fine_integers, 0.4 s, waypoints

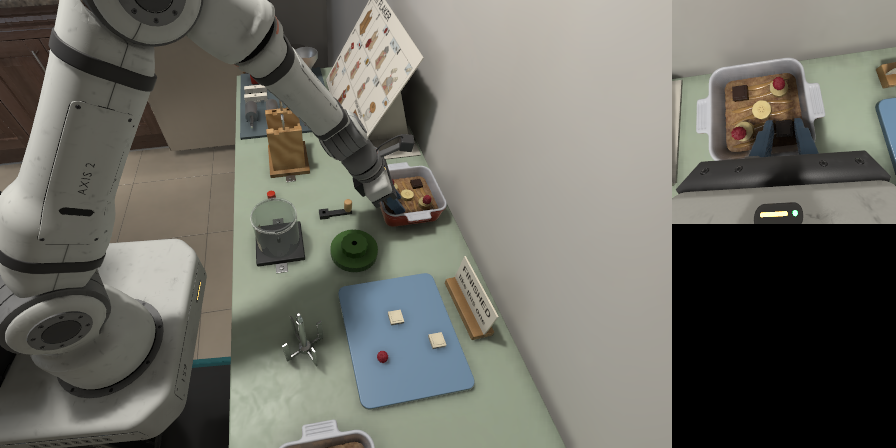R 588 266 47, 53 2 -84, 3 -100 -1, 29. Camera 416 -259 626, 5 63 -77, 100 -8 -1
58754,26638,4737,-30035,-411,-8707,2938

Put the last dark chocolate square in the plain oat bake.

58739,26683,7010,-30031,-416,-8713,2938
